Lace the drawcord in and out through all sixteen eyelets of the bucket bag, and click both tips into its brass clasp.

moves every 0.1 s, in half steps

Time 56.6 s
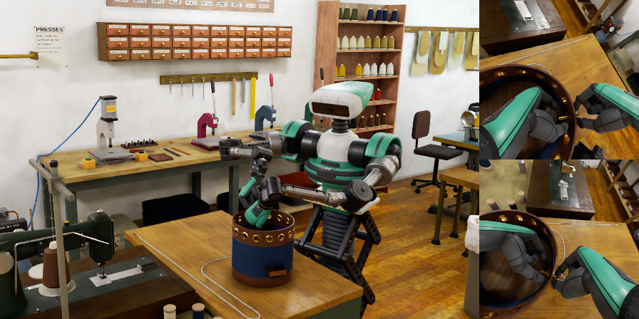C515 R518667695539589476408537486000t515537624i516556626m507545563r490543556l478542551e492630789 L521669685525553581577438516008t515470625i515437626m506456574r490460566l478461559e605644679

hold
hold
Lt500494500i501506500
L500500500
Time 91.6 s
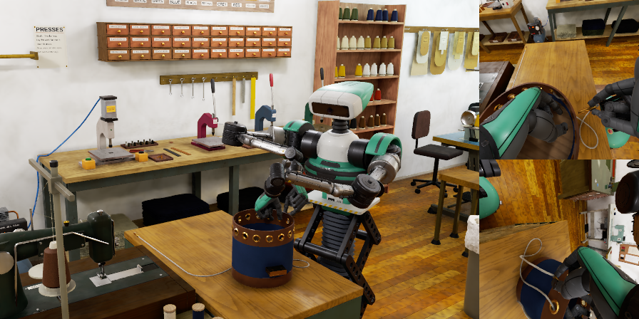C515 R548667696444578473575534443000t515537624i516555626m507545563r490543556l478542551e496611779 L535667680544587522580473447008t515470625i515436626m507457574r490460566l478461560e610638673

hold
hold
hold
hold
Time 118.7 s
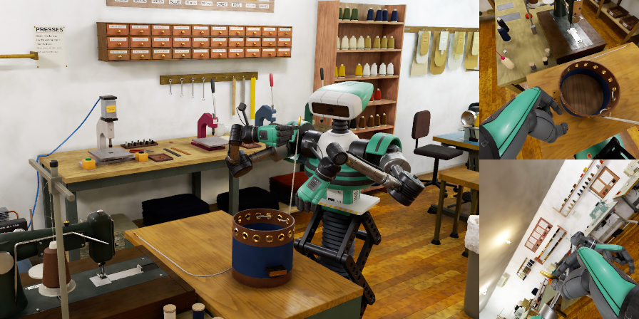C515 R551582688596486524523492403000t515536624i517555626m507545563r490543556l478542551e502642769 L557643646505583556577461550008t515470624i515436626m506457574r491460566l479461560e643630662

R509392514495504476500 L503496490492512507500
R510378517499508492500 L502498497
R508368519500512497500
R510368517500514497500e489412494 L500498503500500500500
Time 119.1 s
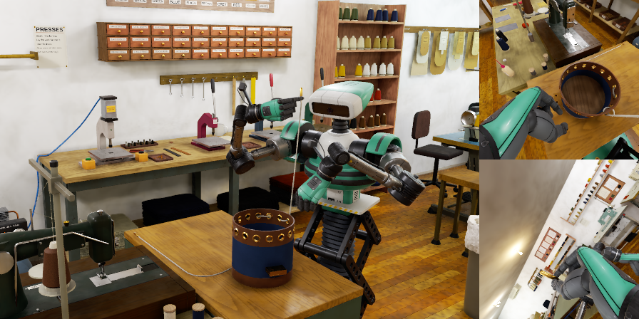C515 R553556691595477520517488402000t515536624i517555626m507545563r490543556l478542551e503633765 L558643645506585553581465547008t515470624i515436626m506457574r491460566l479461560e644630662

R510368517500512497500e494408498
R508368516500512497500
R508376516498512499500 L500500500
R508386516498512499500
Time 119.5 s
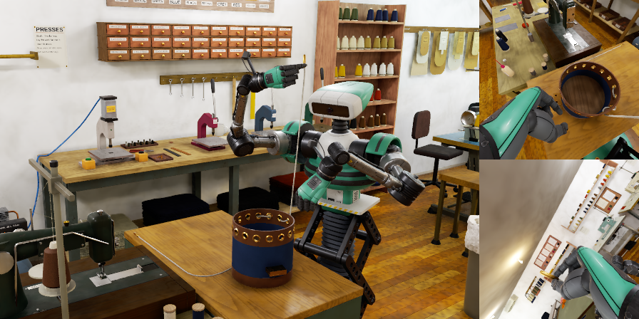C515 R555529694596476512509487401000t515536624i517555626m507545563r490543556l478542551e503613764 L558643645506585553581465547008t515470624i515436626m506457574r491460566l479461560e644630662

R506414512501510498500
R504442508501506498500
R500470503
hold
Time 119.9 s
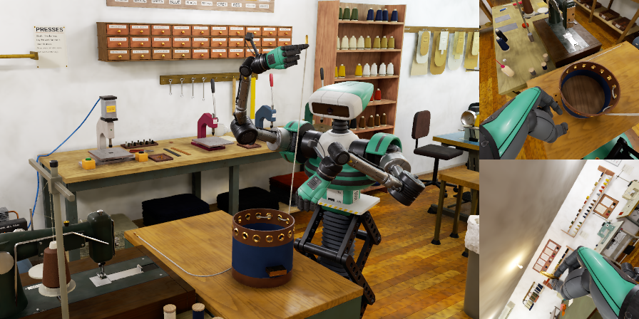C515 R556516696597475507504487401000t515536624i517555626m507545563r490543556l478542551e506603764 L558643645506585553581465547008t515470624i515436626m506457574r491460566l479461560e644630662

hold
R500500500498502499500
hold
R500500503500500500500
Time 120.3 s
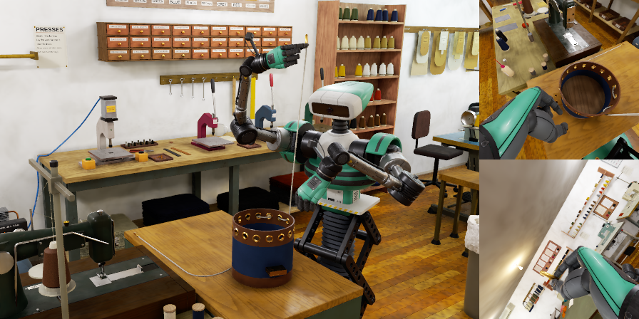C515 R556515696597475506503487401000t515536624i517555626m507545563r490543556l478542551e506603764 L558643645506585553581465547008t515470624i515436626m506457574r491460566l479461560e644630662

hold
R500500500
hold
hold
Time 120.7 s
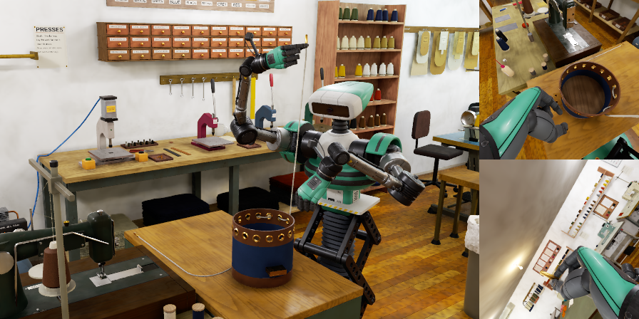C515 R556515696597475507504487401000t515536624i517555626m507545563r490543556l478542551e506603764 L558643645506585553581465547008t515470624i515436626m506457574r491460566l479461560e644630662

hold
hold
hold
hold
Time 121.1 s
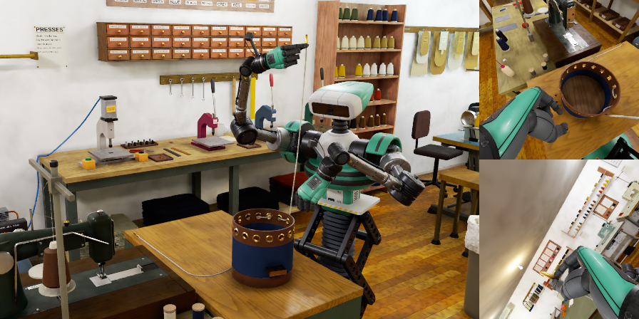C515 R556515696597475507504487401000t515536624i517555626m507545563r490543556l478542551e506603764 L558643645506585553581465547008t515470624i515436626m506457574r491460566l479461560e644630662

hold
hold
hold
hold
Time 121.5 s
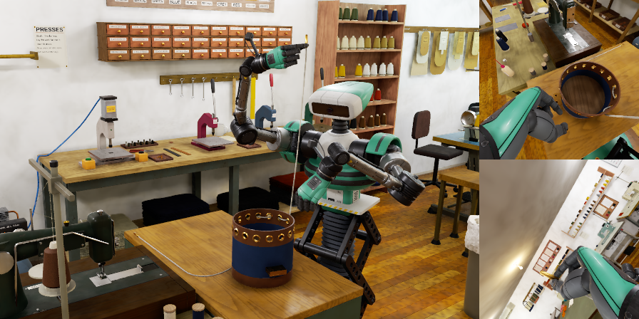C515 R556515696597475507504487401000t515536624i517555626m507545563r490543556l478542551e506603764 L558643645506585553581465547008t515470624i515436626m506457574r491460566l479461560e644630662

hold
hold
hold
hold
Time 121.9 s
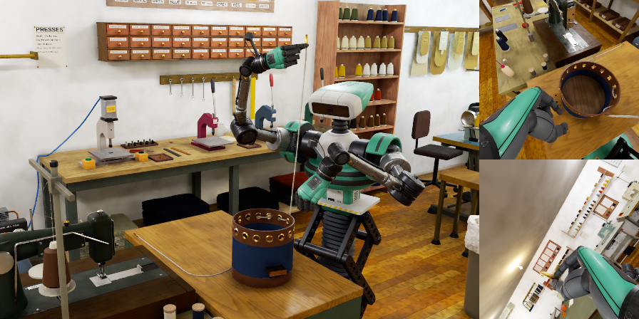C515 R556515696597475507504487401000t515536624i517555626m507545563r490543556l478542551e506603764 L558643645506585553581465547008t515470624i515436626m506457574r491460566l479461560e644630662

hold
hold
hold
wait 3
Lt500501500i500498500m500500501
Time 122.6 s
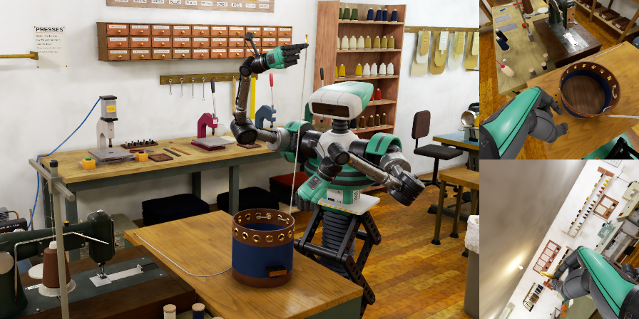C515 R556515696597475507504487401000t515536624i517555626m507545563r490543556l478542551e506603764 L558643645506585553581465547008t515470624i515436626m506457574r491460566l479461560e644630662

Lt500510502i500488502m500499512r499501505l501501501
Lt500525502i501475502m499490532r499499525l501503513
Lt500536500i503465499m498462547r497473551l499491538
Lt500533497i502470496m498440538r497444551l493459547
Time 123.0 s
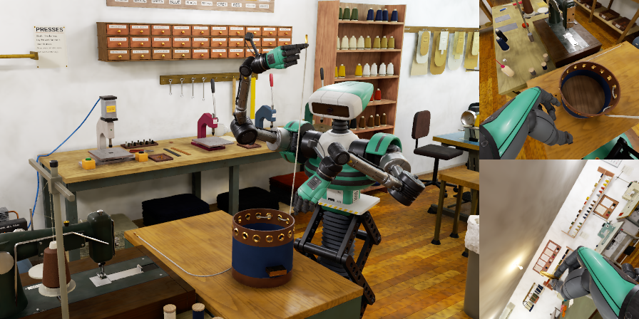C515 R556515696597475507504487401000t515536624i517555626m507545563r490543556l478542551e506603764 L558643645506585553581465547061t515498626i517407627m504437616r489451605l480461586e644630662

Lt500521496i505481496m499447519r498442531l491437531
Lm500474503r500460507l494447508
Lm500489500r501482498l499472495
Li501500500m500496500r500489498l501488494
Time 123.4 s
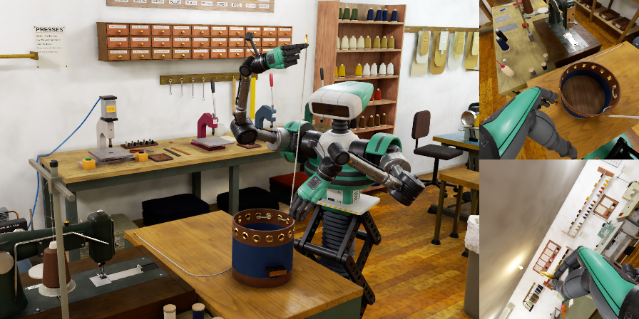C515 R556515696597475507504487401000t515536624i517555626m507545563r490543556l478542551e506603764 L558643645506585553581465547096t515512623i521394624m504397625r488400623l472402606e644630662

Lr500493499
Ll500496498
R496508502503502502500 L497500500497500500500t500489501i500505501m500505499r500507500l500505503
R488526506507504508500 L490504500t500484501i500511501m500511500r500512500l500510505
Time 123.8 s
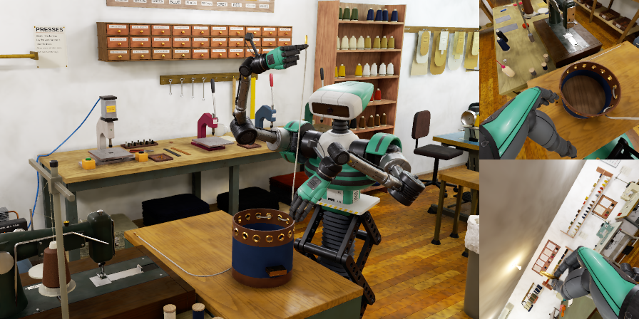C515 R555517696597476505503489401000t515536624i517555626m507545563r490543556l478542551e506603764 L557643645506585552581465548095t515507624i521397625m504397625r488397622l472400605e644630662

R474552511512506517500e473510535 L478508503494500501500t500484501i500515501m500512500r500512500l500509504
R459578514517510523500t503511497i501491497e463514552 L465510503492500501500t500487500i500512500m500513500r500512500l500509503
R450596517522514527500 L455510506490502500500t500486500i500512500m500512500r500512500l500510502
R445604516525516529500 L452510507487502500500t500486500i500512500m500512500r500512500l500514501
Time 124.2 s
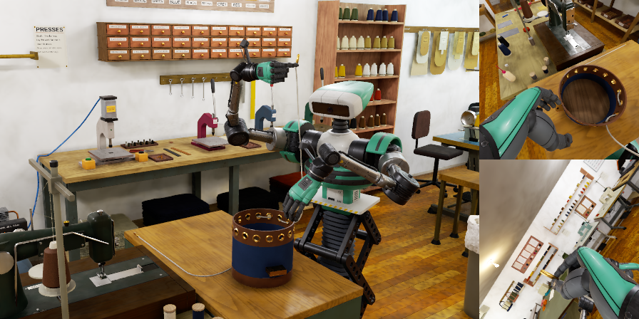C515 R547535698600492495495502400000t516536624i516555626m507545563r490543556l478542551e498607774 L549646645506588547581468549061t515489624i521414625m504413625r488413622l473414609e639630662

R445606513525516529500 L452512507487502500500t500487500i500512500m500512500r500512500l500513500
R446604515525516529500 L454508505487502500500t500491500i500512500m500512500r500512500l500511500
R448606513525516529500e479514564 L455508506487502500500t500498500i500505500m500512500r500511500l500504500
R446604515525518529500 L454508508488502503500t500499500i500505500m500505500r500505500l500503500
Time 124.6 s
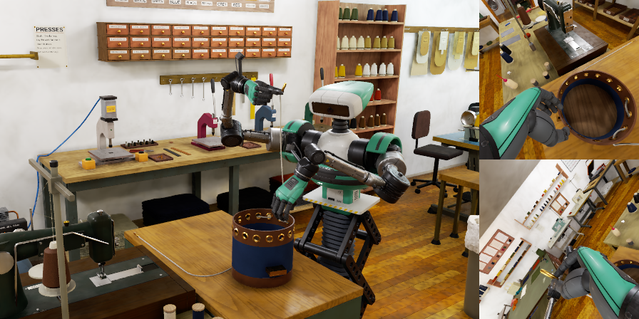C515 R535558700597515483480518404000t516537624i516555626m507545563r490543556l478542551e493612788 L540648646507592539582473550038t515479624i521426625m504427625r488427622l473426609e631629663

R446604515527518528500 L454510508488502503500t500502500i500501500r500503500
R446606515527518528500 L454510508486502502500t500497500i500504500m500499500
R448606513527518528500 L454510508486500502500t500499500i500502500m500502500
R448604513527518528500 L455510506488500503500t500498500m500501500r500501500
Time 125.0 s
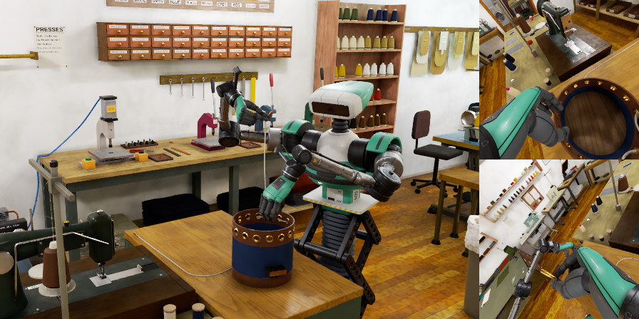C515 R523582703589537475462531413000t516537624i516555626m507545563r490543556l478542551e490615799 L529651647506595530583479552035t515478624i521429625m504428625r488429622l472427609e624628665

R449606514525518527500 L455508506488502503500t500494499i500504499m500503499e471490508
R449604514525518527500e498506539 L456508509486502502500t500499500i500501500m500501500
R449606514526518525500e500504540 L456510512486502502500t500495499i500503499m500501500
R450604517526518525500 L456508509488500503500t500502501i500498501
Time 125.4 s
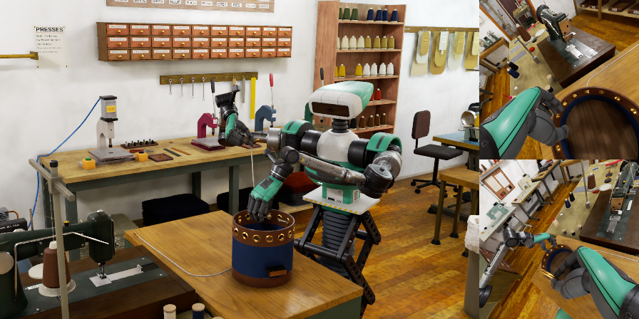C515 R511605706577558472445537425000t516537624i516555626m507545563r490543556l478542551e490617808 L520653649505598520584485552029t515474624i521432625m504429625r488429622l472427609e618626668

R450608517528518526500 L456512509488500503500
R449604514526518525500 L456508509486502505500
R449606514526518525500 L456510509485502504500t500501500
R451606515526518525500 L457510510485502504500
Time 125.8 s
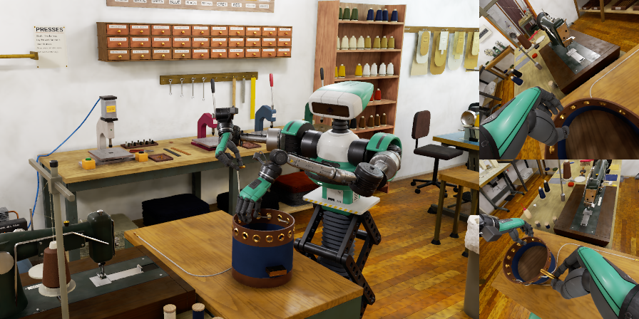C515 R501626709563573475431539439000t516537624i516555626m507545563r490543556l478542551e490620813 L511655650503599512585491552033t515477625i521429626m504429625r488429622l472427609e611626671

R452606517525516524500 L458508509486500505500
R452602517523516523500t501510497i502489497 L460508510486500505500
R459586514520514520500e500506503 L466508509489500504500
R473560509515510516500 L475504506492502504500
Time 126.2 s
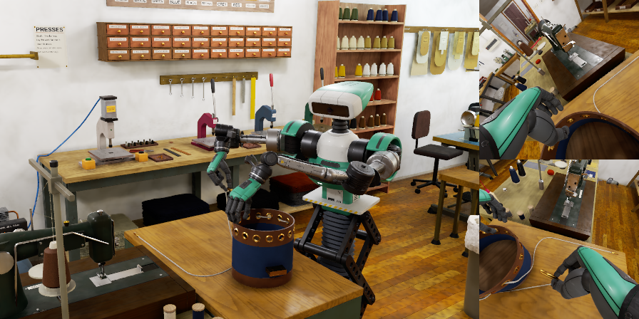C515 R490648712548586482419536455000t516536624i516555626m507545563r490543556l478542551e490623815 L503657652500600503585498553033t515477624i521429626m504429625r488429622l472427609e605626675

R485534506508506509500 L488502503
R496514502504502505500 L496500502497500500500
hold
hold
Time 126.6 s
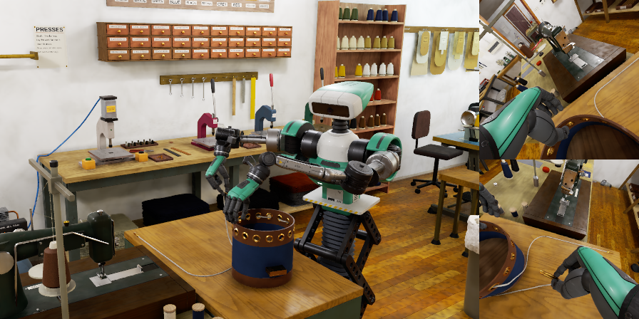C515 R488653713544589485416534458000t516536624i517555626m507545563r490543556l478542551e490623815 L501657652500600500585500552033t515477624i521429626m504429625r488429622l472427609e604626676

hold
hold
hold
hold
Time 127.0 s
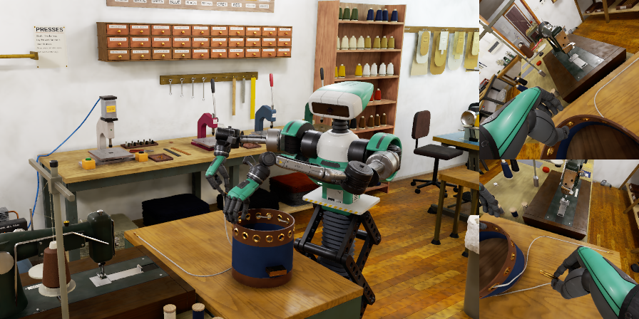C515 R488653713544589485416534458000t516536624i517555626m507545563r490543556l478542551e490623815 L501657652500600500585500552033t515477624i521429626m504429625r488429622l472427609e604626676

hold
hold
hold
hold
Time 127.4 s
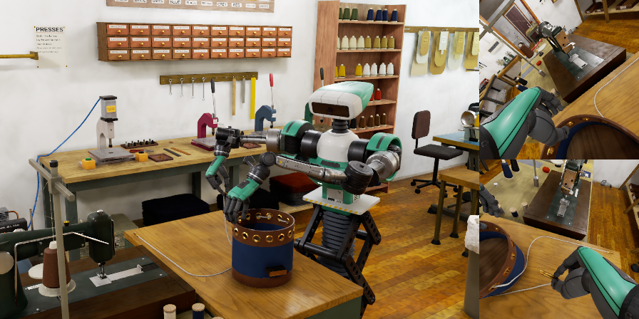C515 R488653713544589485416534458000t516536624i517555626m507545563r490543556l478542551e490623814 L501657652500600500585500552033t515477624i521429626m504429625r488429622l472427609e604626676

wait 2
L501508498t500495500i500507499m500504500r500505500l500504500
L501518498501500498500l500505500
L501530498t500495500i500507500m500505500r500505500l500505500
L500536500t500495500i500505500m500505500r500505500l500505500
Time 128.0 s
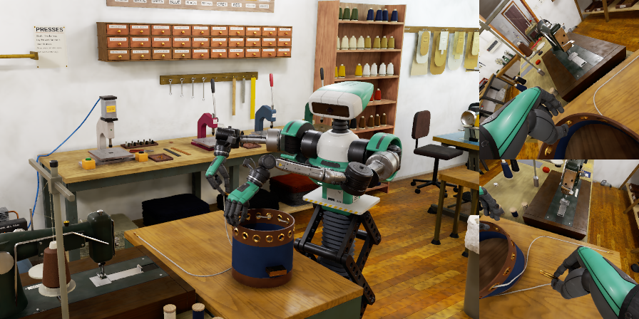C515 R488653713544589485416534458000t516536624i517555626m507545563r490543556l478542551e490623814 L501661652500600501585499552023t515472624i521436625m504433625r488434622l472432609e604628676

L500532500t500496500i500504500m500505500r500505500l500505500
L500520500t500496500i500506500m500505500r500505500l500505500
L500510500t500495500i500505500m500505500r500505500l500505500
Lt500495500i500505500m500505500r500505500l500505500
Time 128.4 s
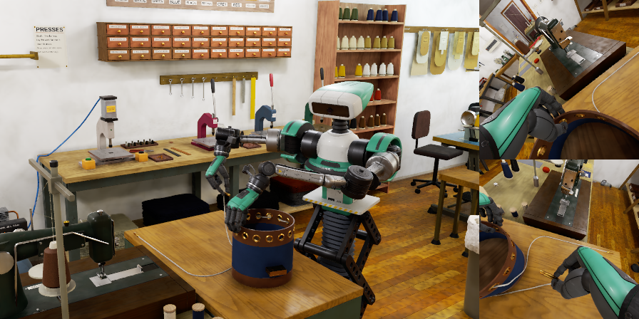C515 R488653713544589485416534458000t516536624i517555626m507545563r490543556l478542551e490623814 L501666652500600501585499552012t515467625i521442626m504439625r488440622l472437609e605630676

Lt500495500i500506500m500505500r500505500l500505500
Lt500495500i500506500m500505500r500505500l500505500
L500498503t500495500m500505500r500505500l500505500
Lt500500499i500501499m500505500r500505500l501505500
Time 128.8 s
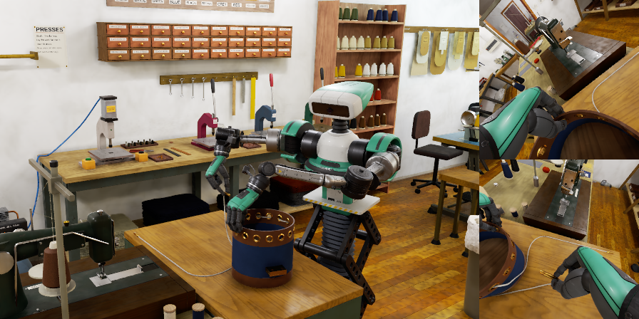C515 R488653713544589485416534458000t516536624i517555626m507545563r490543556l478542551e490623814 L501666652500600501585499552003t515463625i521446626m504445625r488446622l472444609e605630676

Lt501491497i500507498m500502499r500506500l501506500
L500500500500498500500t503474488i499516493m501506496r500506498l500505500
L506498492500490500500t506460478i498524488m501509494r501506497
L512498481500478500500t507456474i497525487m501511494r501507496
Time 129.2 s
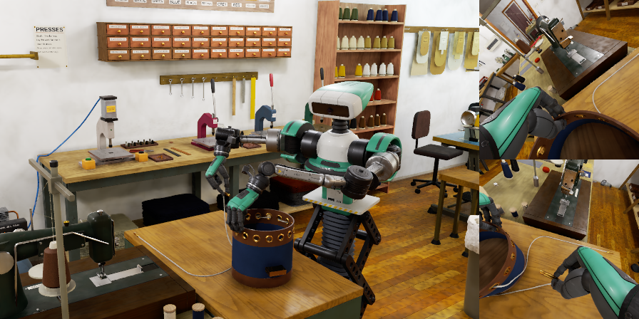C515 R488653713544589485416534458000t516536624i517555626m507545563r490543556l478542551e490623814 L501666651500600501584499554000t516462624i523448626m504447625r487449622l472450609e605630676

L519496465500464500500t506457474
L527494451500452500500e502486497
L536496442500446500500r502509496l502503499e505484496
L545496441500444500500
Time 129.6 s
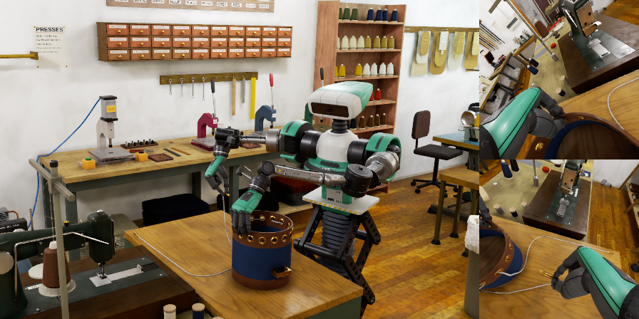C515 R487653713544589485416534458000t516536624i517555626m507545563r490543556l478542551e490623815 L504666645500600501568499573000t514461624i521449626m505446625r486447623l471449610e605628675

L554496443500444500500
L558496446500444500500
L565496451500444500500
L568496456498444499500
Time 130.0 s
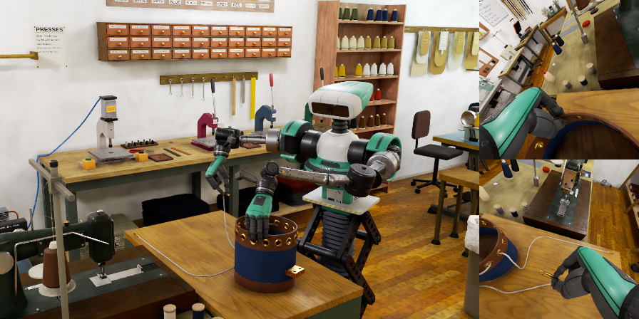C515 R488653713544589485416534458000t516536624i517555626m507545563r490543556l478542551e490623814 L514666633499600501535499593000t514462624i521449625m505447625r487447623l472449610e607628674

L571496466498444499500
L573496473500444500500
L576496480500444500500e522496487
L575496487500444500500
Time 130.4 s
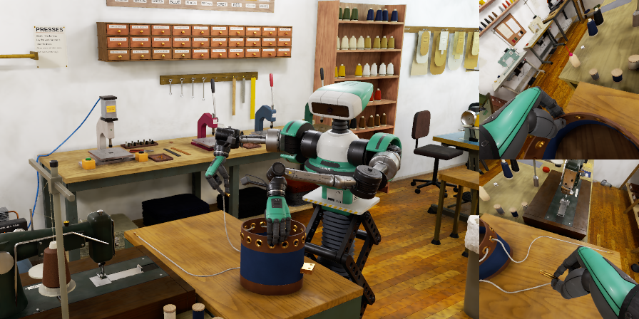C515 R488653713544589485416534458000t516536624i517555626m507545563r490543556l478542551e490623814 L531666626499600501492499600000t514461624i521449625m505447625r487447622l472449610e612628671

L576496495500446500500i498522488r502510495
L572496502500450500500
L556496505500458500500
L540496507501470498500
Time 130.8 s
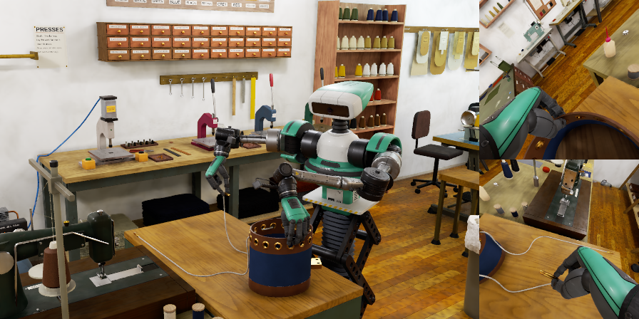C515 R488653713544589485416534458000t516536624i517555626m507545563r490543556l478542551e490623814 L544666625498600500461499592000t515461624i521450625m505447625r487448622l472450610e617630668

L522496507501484498500
hold
hold
hold
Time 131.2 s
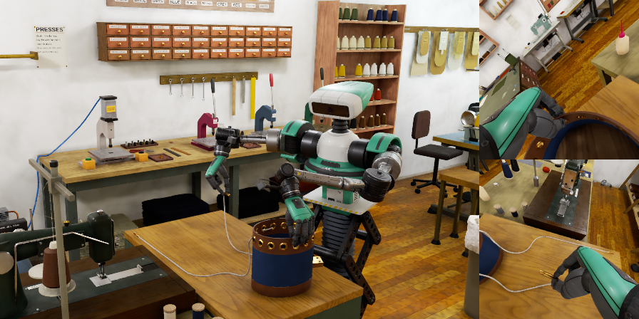C515 R488653713544589485416534458000t516536624i517555626m507545563r490543556l478542551e490623814 L548666626499600500453499588000t515461624i521449625m505447625r487448622l472450610e618630668

Lt508458475m500510495
L500498503500500500500
hold
L498498503
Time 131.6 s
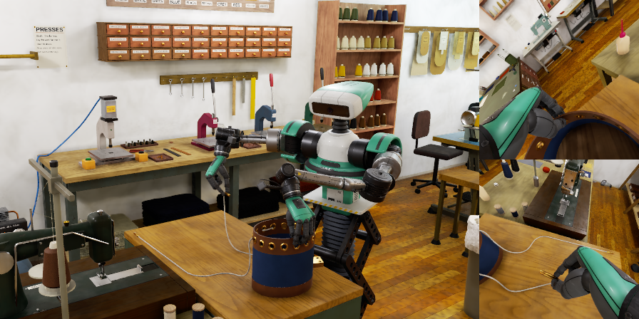C515 R488653713544589485416534458000t516536624i517555626m507545563r490543556l478542551e490623814 L548666625499600500453499588000t515461624i521449625m504447625r487448622l472450609e619630668

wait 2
Lt507460477m501509495
Lt503480492i499511496m500505498r501505498l501501499
Lt500501500i500499500m499500500r500499500l500499500
Lm499499500
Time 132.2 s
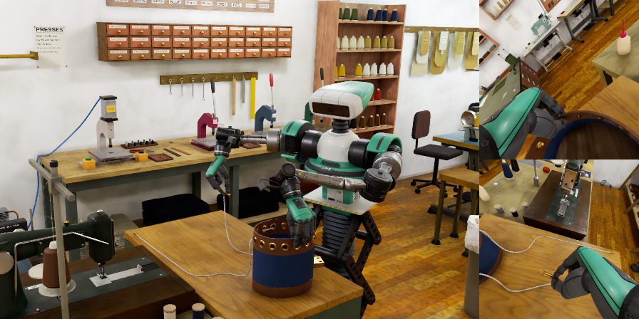C515 R488653713544589485416534458000t516536624i517555626m507545563r490543556l478542551e490623814 L549666625499600500453499588000t515461624i522448626m504446625r486447622l471449609e619630668

Lt500502500i499499500m500499500r500499500l500499500
Lt500502499i500499499m501499499r500499499l500498500
Lt500503500i500498499m501498499r500498499l500498500
Lt500508500i500489499m500492499r501490499l500486500
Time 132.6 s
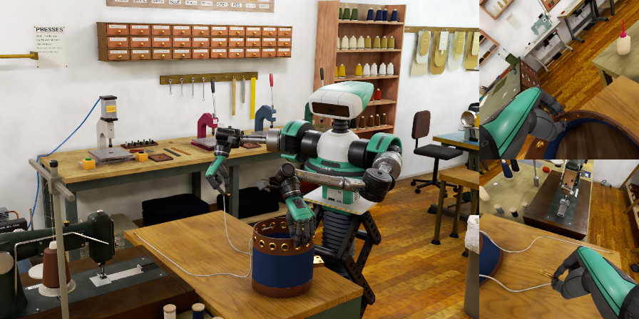C515 R488653713544589485416534458000t516536624i517555626m507545563r490543556l478542551e490623815 L548666625499600500452499588007t514464624i522443626m504442625r486443622l471446610e618630668

Lt500513501i500481499m500487499r501488499l503478498
Lt500512501i499481498m500484499r502484498l502481499
Li499491499m500490500r501490499l501490499
Li499500500m500497501r500496500
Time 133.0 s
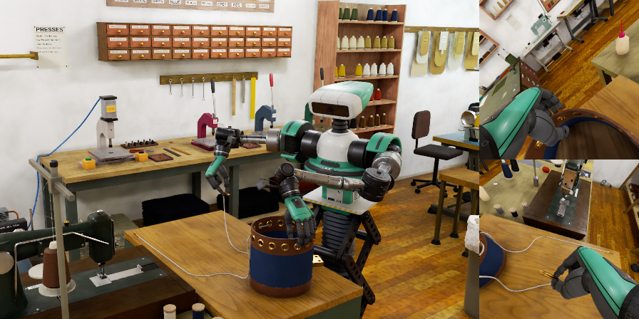C515 R488653713544589485416534458000t516536624i517555626m507545563r490543556l478542551e490623815 L548666626499600500453499588036t514477625i521425624m504426625r488427621l473426609e618630668

Lm500502501
L501498498500504500500
L500496497500512497500
L501480496500514497500
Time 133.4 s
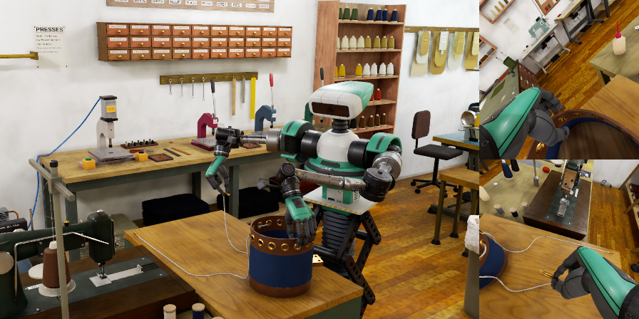C515 R488653713544589485416534458000t516536624i517555626m507545563r490543556l478542551e490623815 L548665625500600500457500590035t514478625i521428625m504429625r487428621l472426609e619630668

L500454497
L500442500
L499446502
L499466502
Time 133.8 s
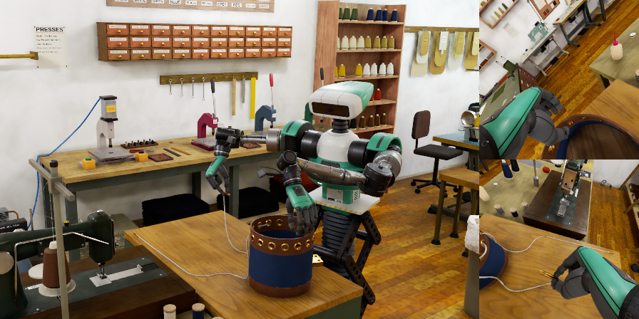C515 R488653713544589485416534458000t516536624i517555626m507545563r490543556l478542551e490623814 L548654625500600500459500591035t514478625i521428625m504429625r487428621l472426609e618625668

L500484500
hold
hold
Rt500510497i501489496
hold
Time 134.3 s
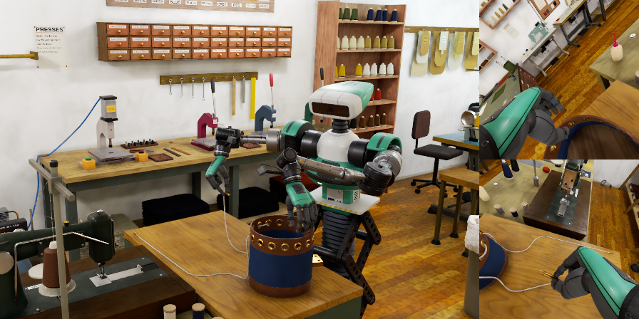C515 R488653713544589485416534458000t516536624i516555626m507545563r490543556l478542551e490623814 L548653625500600500459500591035t514478625i521428625m504429625r487428621l472426609e618624668

B501502500
B504510500
B509524500
B513536500
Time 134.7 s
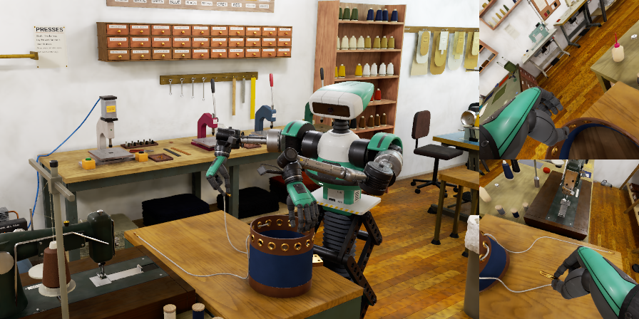C515 R489653711544588484416534458000t515536624i516555626m507545563r490543556l478542551e493623810 L549653623501600500459501591035t514478625i521428625m504429625r487428621l472426609e620624664

B514539501
B512532501
B506517500
hold
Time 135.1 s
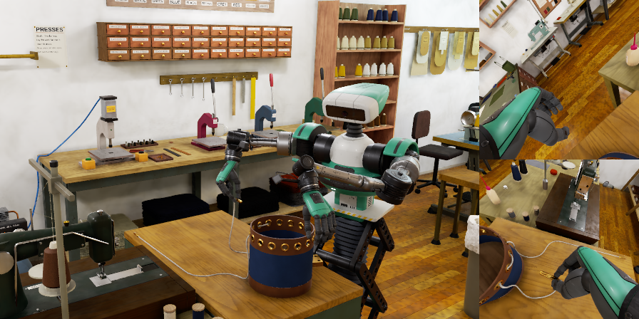C515 R499652694543589486416534458000t515536624i516555626m507545563r490543556l478542551e500623798 L559655606500600502459498591034t514478625i521428625m504429625r487428621l472426609e627624651

hold
hold
hold
hold
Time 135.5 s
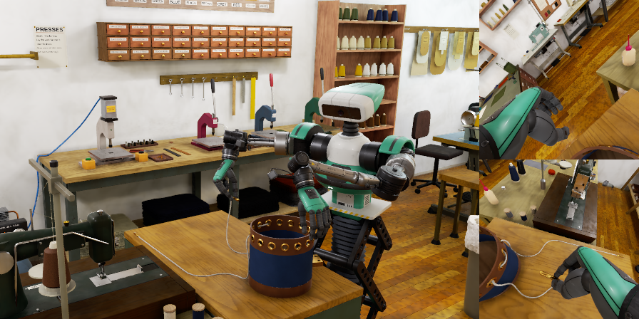C515 R496653699544589484416534458000t515536624i516555626m507545563r490543556l478542551e499623799 L556653611501600500459500591034t514478625i521428625m504429625r487428621l472426609e627624652

hold
hold
hold
hold
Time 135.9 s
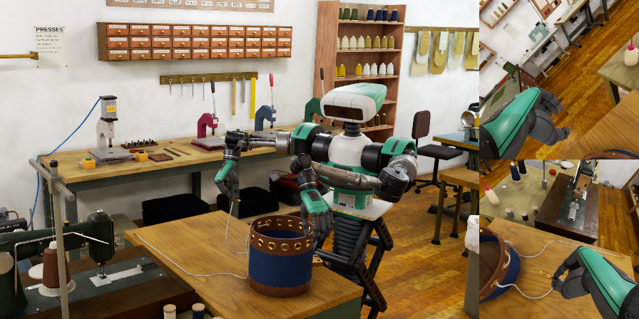C515 R497653697544589485416534458000t515536624i516555626m507545563r490543556l478542551e499623798 L557653609500600500459500591034t514478625i521428625m504429625r487428621l472426609e627624652

Rt503511496i502490496
hold
hold
Rt501510497
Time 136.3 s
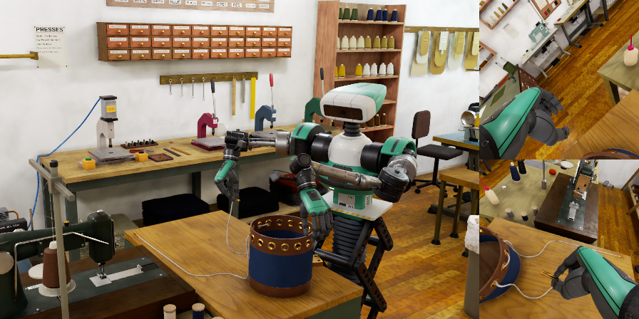C515 R497653697544589485416534458000t516537624i516555626m507545563r490543556l478542551e499623799 L557654609500600500459500591034t514478625i521428625m504429625r487428621l472426609e627624652

hold
hold
hold
hold
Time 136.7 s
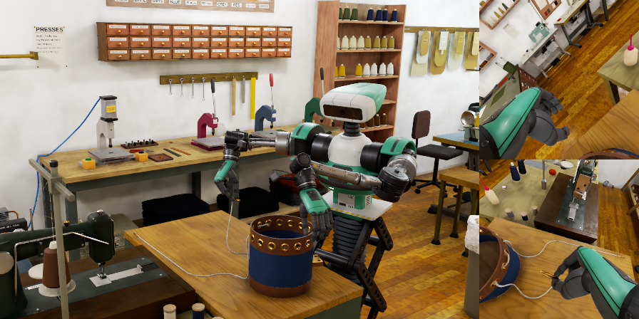C515 R497653697544589485416534458000t515536624i517555626m507545563r490543556l478542551e499623799 L557653609500600500459500591034t514478625i521428625m504429625r487428621l472426609e627624652

hold
hold
hold
hold
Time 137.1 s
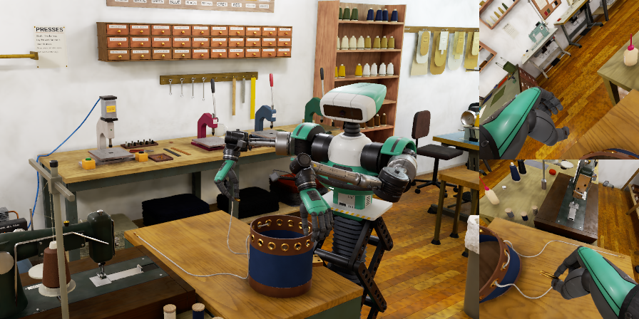C515 R497653697544589485416534458000t515536624i517555626m507545563r490543556l478542551e499623799 L557653609500600500459500591034t514478625i521428625m504429625r487428621l472426609e627624652

hold
hold
hold
hold
